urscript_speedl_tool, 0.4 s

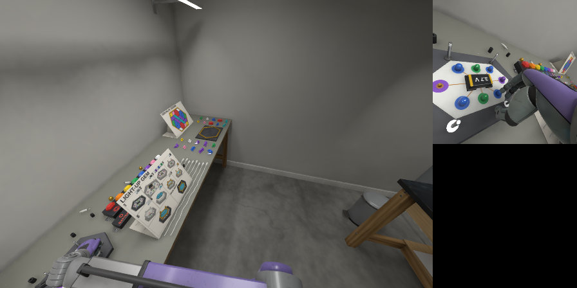R -556 790 242, -3 100 2, -50 -3 87, 29, tips 15 27 122, 24 73 123, 6 68 123, -9 31 78, -19 32 70. Base. Camera 1703, 0 57 82, 100 0 0

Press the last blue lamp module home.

speedl(in_tool([0.004, 0.008, -0.018, 0.00, 0.00, 0.00]), a=5)
rq_move(221)
set_thumb([0.000, 0.000, 0.000])
set_index([0.000, -0.007, 0.000])
set_middle([0.000, 0.000, 0.000])
set_ring([0.000, 0.000, 0.000])
set_little([0.000, 0.000, 0.000])
set_base([0.000, 0.000, 0.000])
